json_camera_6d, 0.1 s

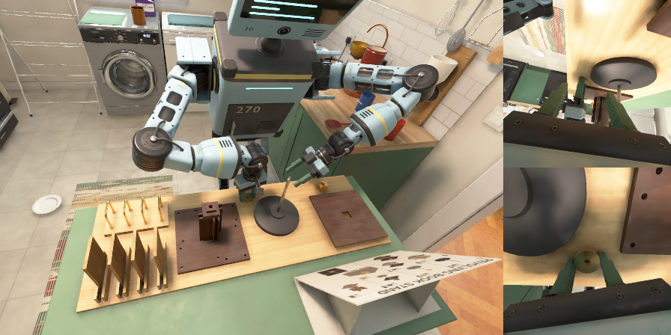R -16 113 923, -13 70 70, -86 27 -43, 41. L 158 35 911, -77 57 27, 29 70 -66, 65. Base. Camera 749, 13 -70 -70
{"right": {"position": [-0.016, 0.113, 0.923], "rotation": [0.492, 0.657, -0.572, -0.862, 0.272, -0.429], "gripper": 0.041}, "left": {"position": [0.158, 0.035, 0.911], "rotation": [0.567, 0.430, 0.703, 0.285, 0.698, -0.656], "gripper": 0.065}, "base": [0.000, 0.000, 0.000]}

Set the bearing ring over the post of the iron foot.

{"right": {"position": [-0.016, 0.112, 0.923], "rotation": [0.492, 0.657, -0.572, -0.861, 0.272, -0.429], "gripper": 0.030}, "left": {"position": [0.158, 0.034, 0.909], "rotation": [0.562, 0.422, 0.712, 0.297, 0.699, -0.650], "gripper": 0.065}, "base": [0.000, 0.000, 0.000]}
